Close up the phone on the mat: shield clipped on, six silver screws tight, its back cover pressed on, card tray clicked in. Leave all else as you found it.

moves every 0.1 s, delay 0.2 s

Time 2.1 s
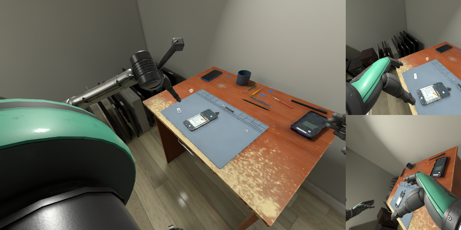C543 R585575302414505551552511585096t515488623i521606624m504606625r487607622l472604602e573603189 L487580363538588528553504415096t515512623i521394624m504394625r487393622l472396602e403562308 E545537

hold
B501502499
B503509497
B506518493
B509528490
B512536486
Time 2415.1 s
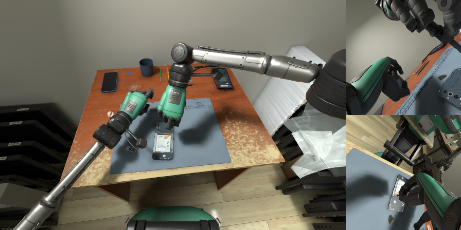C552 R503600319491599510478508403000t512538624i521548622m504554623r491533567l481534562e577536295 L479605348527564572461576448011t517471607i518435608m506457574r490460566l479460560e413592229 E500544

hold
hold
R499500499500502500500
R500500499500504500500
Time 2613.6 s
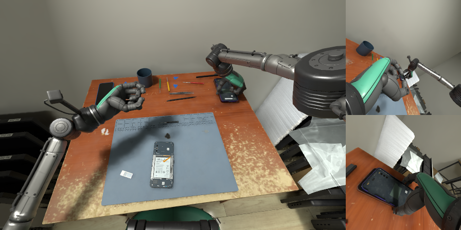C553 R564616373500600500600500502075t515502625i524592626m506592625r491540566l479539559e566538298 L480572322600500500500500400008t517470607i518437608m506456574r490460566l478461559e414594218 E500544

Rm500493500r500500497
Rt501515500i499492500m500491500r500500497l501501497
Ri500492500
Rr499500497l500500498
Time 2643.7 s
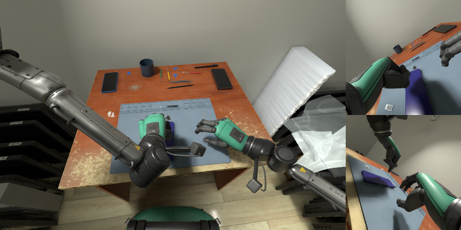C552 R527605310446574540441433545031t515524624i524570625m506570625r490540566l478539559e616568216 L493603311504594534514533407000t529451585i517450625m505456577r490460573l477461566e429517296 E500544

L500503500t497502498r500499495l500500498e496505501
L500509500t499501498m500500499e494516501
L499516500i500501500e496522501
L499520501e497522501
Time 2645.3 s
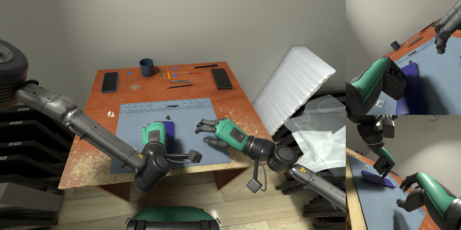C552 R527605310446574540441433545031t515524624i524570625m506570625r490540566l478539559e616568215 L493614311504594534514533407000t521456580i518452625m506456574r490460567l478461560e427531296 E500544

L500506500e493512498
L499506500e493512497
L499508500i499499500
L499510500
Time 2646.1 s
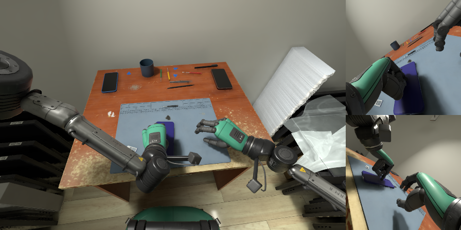C552 R527605310446574540441433544031t515524624i524570625m506570625r490540566l478539559e616568216 L493616312505593536514535407000t521456580i517453624m506456574r490460567l478461560e424537296 E500544

L498519500
L498520501
hold
hold
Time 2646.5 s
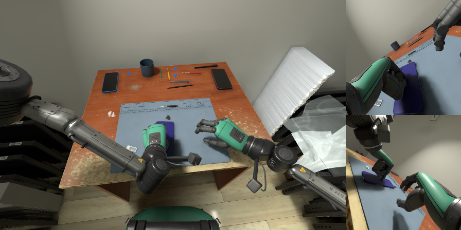C552 R527605310446574541441433544031t515524624i524570625m506570625r490540566l478539559e616568216 L493616312505593537514536408000t521456580i517453624m506456574r490460567l478461560e423539295 E500544

L498518501
L498515500
L498510500i499498500
L498505500
L498498500
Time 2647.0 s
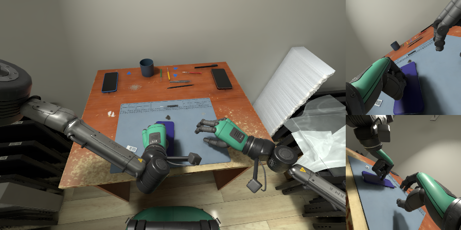C552 R527605310446574540441433545031t515524624i524570625m506570625r490540566l478539559e616568216 L493616312505593536514535407000t521456580i517453624m506456574r490460567l478461560e423539295 E500544

L499492500
L500486500
L500484500i500498501e497488501
L500490500i500499500
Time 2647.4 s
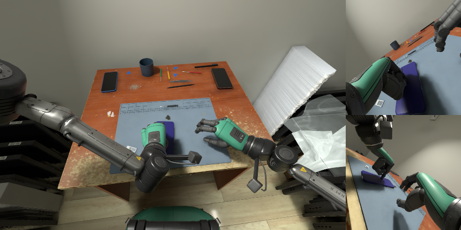C552 R527605309446574540441433545031t515524624i524570625m506570625r490540566l478539559e617568215 L493613311505594534514533407000t521456580i517454624m506456574r490460567l478461560e421537294 E500544

L500496500i500498501
hold
hold
hold
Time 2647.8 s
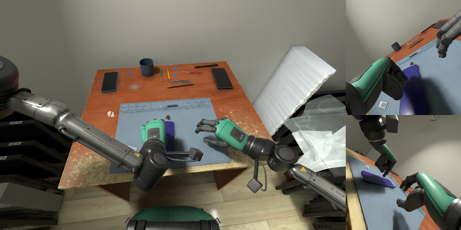C552 R527605310446574540441433545031t515524624i524570625m506570625r490540566l478539559e617568216 L492610311504594534514533407000t521456580i517452625m506456574r490460567l478461560e421535294 E500544

Rt500498501i500502501m500499500
Rt500491502i499511502m499491494
Rt500479502i497519502m499478478
Rt500474500i495526500m499478463
Rt500474497i494522498m499484459
Rt500483496i495515496m500494475
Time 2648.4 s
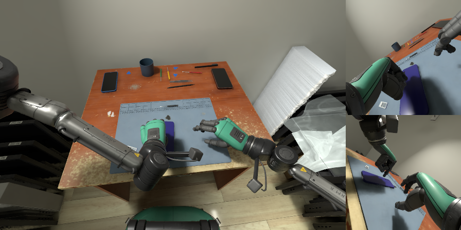C552 R527605310446574540441433545050t515505627i521590628m505549603r490540566l478539559e617568216 L492610311504594534514533407000t521456580i517452625m506456574r490460567l478461560e421535294 E500544

Ri496508497m501498491
Rm501500495
hold
hold
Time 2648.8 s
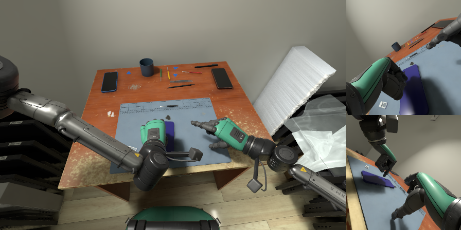C552 R527605310446574540441433545071t515488623i516605624m506543578r490540566l478539559e617568216 L492610311504594534514533407000t521456580i517452625m506456574r490460567l478461560e421535294 E500544

hold
Rt500502501i500498501 L499499500
Rt500512502i500488502 L494491500
R499500500t500516501i499483499 L486482501500501500500
R492500499498503500500t500514498i499486497 L475476506501502500500
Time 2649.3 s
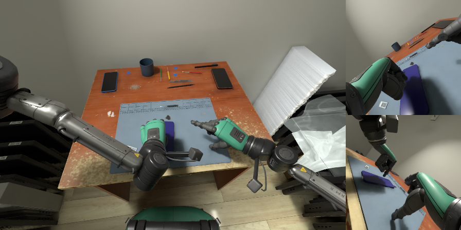C552 R527605310446574540441433545061t515495624i515597626m506543574r490540566l478539559e617568215 L491608311504594534514533407000t521456580i517452625m506456574r490460567l478461560e420534294 E500544

R485499499495506500500t500510492i500490489 L468476513502503500500
R480498498494508501500t500511485i501489484 L467484517503503501500
R480498499493509501500t501510485i502489487 L470493519504504501500e460497472
R481500498492510501500t501510490i501490493 L472499520504504501500e462508469
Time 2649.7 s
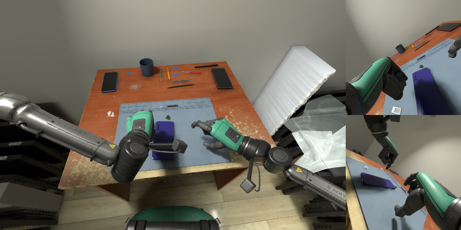C552 R522605309449576540444435552038t515510617i515581615m506543574r490540566l478539559e621562225 L480600316505593536510536407000t521456580i517452625m506456574r490460567l478461560e405526287 E500544

R478501498490512501500t501512495i501491498 L465500521505505501500e457513458
R471501495489513501500t500502498i500499499m500500499l501501500 L457500522506505501500e454514447
R467501495488515501500t500499499i500499500m500501500 L448500520506506501500e455514435
R466501495487515501500t500501500i500498500m500501500 L444500517506506502500e461512430
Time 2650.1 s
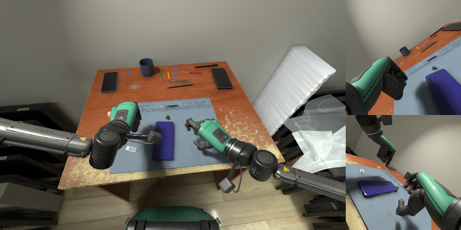C552 R512605308454581537457443570022t516521606i517572607m506543574r490540566l479539559e621560238 L465600325506590542503542409000t521456580i517452625m506456574r490460567l478461560e388530270 E500544

R466501496486516501500m500500501 L443500511506506502500
R466500496487516501500 L443500507506505501500
R467500496487516501500m500499500 L443498503506505501500
R467501496487516501500t501503499i501497499m500500498r500500499l500500499 L443497499506506501500
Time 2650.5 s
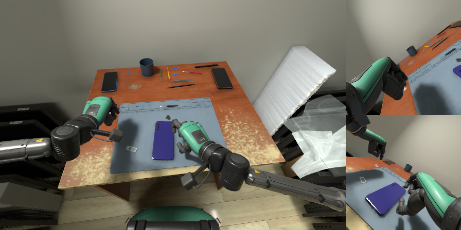C552 R500606307460586532473456585019t516523606i517569607m506544575r490540566l479539559e608574246 L445600330508587548495549413000t521456580i517452625m506456574r490460567l478461560e375532244 E500544

R467500497487516501500t501502500i500499500m500500499r499500500l500499500 L444493494507506501500
R467500497488516501500t500501500i500498500 L446488491507506501500
R468500497488516501500i499501501m500500501r500500501l500500501 L454486490505506501500
R468500497487516501500e442518507 L466487491504505501500
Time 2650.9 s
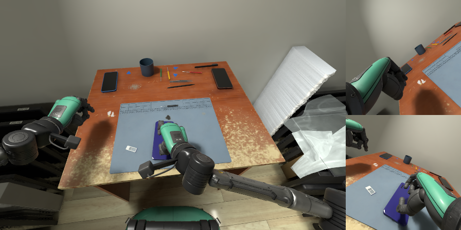C552 R487606305464590525494472596016t517525606i517567607m506544573r490540566l479539559e587588251 L423597329511583555488556418000t521456580i517452625m506456574r490460567l478461560e373530221 E500544

R468500497487516502500i500501500e443512508 L481491494e505506476
R467500497487516502500e445506510 L492496498
R470503497488515501500e450503506
R474504498490512501500e457501502
